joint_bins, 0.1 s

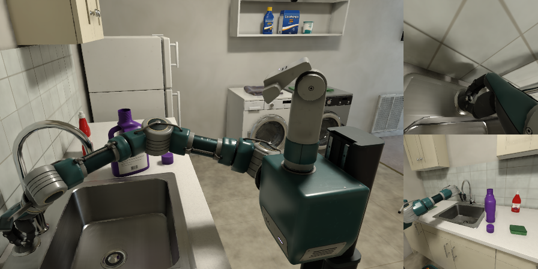R joints 105 20 -110 61 70 -70 68, 752 -133 238, 2 -11 -99, 92 -39 6, 12, tips 15 34 124, 23 61 125, 6 61 125, -10 41 57, -21 40 52. Torso joints 619. Camera 401 492 759, -19 -91 -38, -98 21 0

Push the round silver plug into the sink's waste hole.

131 136 128 145 125 125 136 0 128 128 128 128 128 128 128 128 128 128 128 128 128 128 128 128
